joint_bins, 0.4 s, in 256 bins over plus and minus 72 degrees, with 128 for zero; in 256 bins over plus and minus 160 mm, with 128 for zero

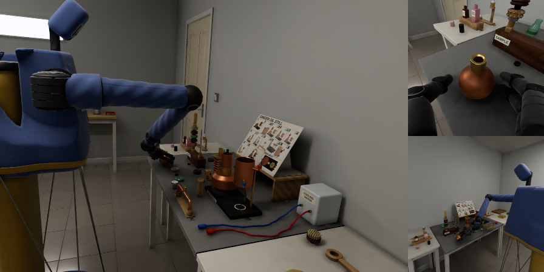R joints 91 -9 -128 104 -13 -52 -140, 626 414 46, 54 61 -57, 74 -67 -1, 101, tips 0 -62 177, 15 61 178, -15 61 178. Torso joints 724. Base. Camera 253 -1334 656, 34 91 -23, 94 -34 7

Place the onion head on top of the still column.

127 127 128 126 129 129 128 159 128 132 128 128 125 128 128 125 128 128 128 128 128
